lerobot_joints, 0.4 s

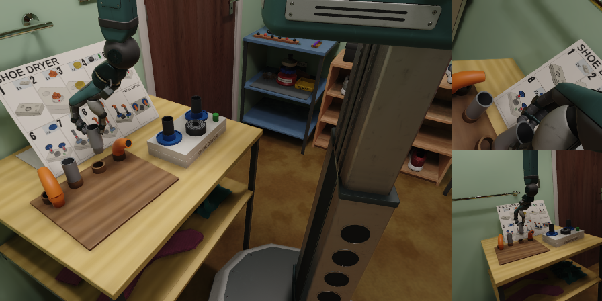R joints -2 74 102 -32 0, 576 37 141, 0 0 -100, 100 4 0, 26, tips 16 25 124, 24 66 125, 6 66 125. Torso joints 935. Base. Camera 104 637 577, 15 -79 -59, -98 -20 2
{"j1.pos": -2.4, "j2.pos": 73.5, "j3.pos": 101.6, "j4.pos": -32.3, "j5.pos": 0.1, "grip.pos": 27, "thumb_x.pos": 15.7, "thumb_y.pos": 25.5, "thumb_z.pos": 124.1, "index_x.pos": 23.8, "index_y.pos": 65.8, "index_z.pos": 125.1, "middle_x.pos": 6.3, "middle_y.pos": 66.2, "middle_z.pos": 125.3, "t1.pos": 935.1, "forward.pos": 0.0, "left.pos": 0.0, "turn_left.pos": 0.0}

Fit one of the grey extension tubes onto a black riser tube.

{"j1.pos": 5.5, "j2.pos": 64.3, "j3.pos": 116.5, "j4.pos": -37.8, "j5.pos": 0.4, "grip.pos": 10, "thumb_x.pos": 17.7, "thumb_y.pos": 55.5, "thumb_z.pos": 112.6, "index_x.pos": 21.6, "index_y.pos": 51.3, "index_z.pos": 120.1, "middle_x.pos": 5.2, "middle_y.pos": 50.6, "middle_z.pos": 118.3, "t1.pos": 935.1, "forward.pos": 0.0, "left.pos": 0.0, "turn_left.pos": 0.0}
